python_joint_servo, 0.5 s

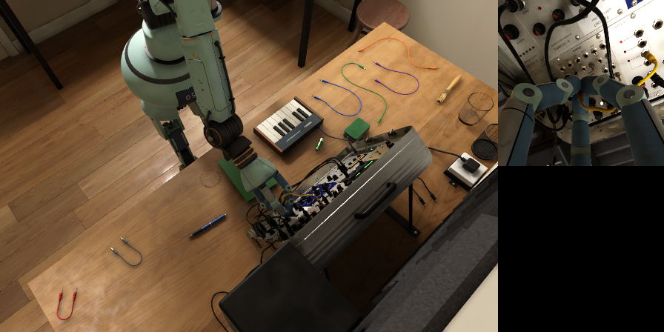R joints 17 35 110 -30 -35 -11, 654 -129 229, 87 3 -49, 41 50 76, 1, tips 0 -8 146, 6 4 146, -10 5 146. Torso joints 292. Base. Camera 891 -425 1099, -39 31 -87, 66 75 -3
arm.servo_j([0.291, 0.604, 1.921, -0.531, -0.613, -0.190])
arm.gripper.move(0.001)
arm.move_thumb(0.000, -0.008, 0.146)
arm.move_index(0.006, 0.004, 0.146)
arm.move_middle(-0.010, 0.005, 0.146)
torso.move(0.292)
base.move(0.000, 0.000, 0.000)

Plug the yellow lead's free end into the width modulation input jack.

arm.servo_j([0.292, 0.620, 1.902, -0.527, -0.617, -0.195])
arm.gripper.move(0.007)
arm.move_thumb(0.000, 0.007, 0.137)
arm.move_index(-0.014, -0.008, 0.131)
arm.move_middle(0.011, -0.006, 0.132)
